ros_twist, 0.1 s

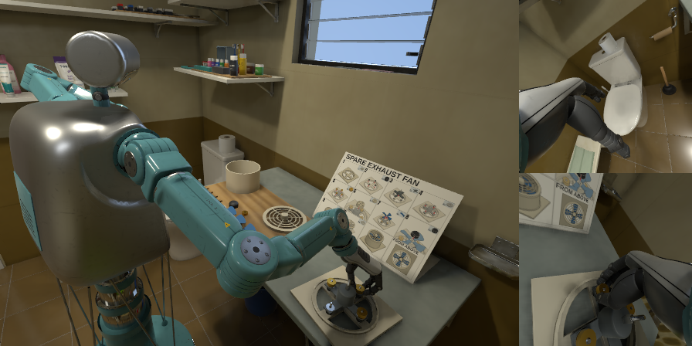R 405 -640 43, 1 0 -100, 36 -93 1, 14, tips 10 32 124, 24 58 125, 6 64 126. L 366 447 156, 0 0 -100, -91 -42 0, 96, tips 15 12 123, 21 -106 124, 4 -106 125. Base. Camera -194 -767 627, 69 59 -42, 66 -75 4

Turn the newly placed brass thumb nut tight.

right_twist: {linear: {x: 0.000, y: 0.000, z: 0.000}, angular: {x: 0.02, y: 0.00, z: -0.48}}
right_gripper: {position: 0.000}
right_thumb: {thumb_x: 0.000, thumb_y: 0.000, thumb_z: 0.000}
right_index: {index_x: 0.000, index_y: 0.000, index_z: 0.000}
right_middle: {middle_x: 0.000, middle_y: 0.000, middle_z: 0.000}
left_twist: {linear: {x: 0.000, y: 0.000, z: 0.000}, angular: {x: 0.00, y: 0.00, z: 0.00}}
left_gripper: {position: 0.096}
left_thumb: {thumb_x: 0.000, thumb_y: 0.000, thumb_z: 0.000}
left_index: {index_x: 0.000, index_y: 0.000, index_z: 0.000}
left_middle: {middle_x: 0.000, middle_y: 0.000, middle_z: 0.000}
cmd_vel: {linear: {x: 0.000, y: 0.000}, angular: {z: 0.00}}
